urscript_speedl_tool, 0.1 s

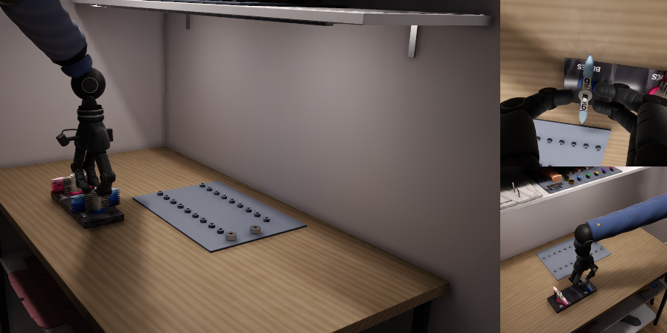R -357 464 1277, 4 100 -5, -63 6 77, 29, tips 0 -26 158, 15 25 160, -15 25 160. Base. Camera 534, 1 29 96, 100 -3 0

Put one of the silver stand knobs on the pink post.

speedl(in_tool([0.000, 0.000, -0.007, 0.00, 0.00, 0.00]), a=5)
rq_move(204)
set_thumb([0.000, 0.000, 0.000])
set_index([0.000, 0.000, 0.000])
set_middle([0.000, 0.000, 0.000])
set_base([0.000, 0.000, 0.00])
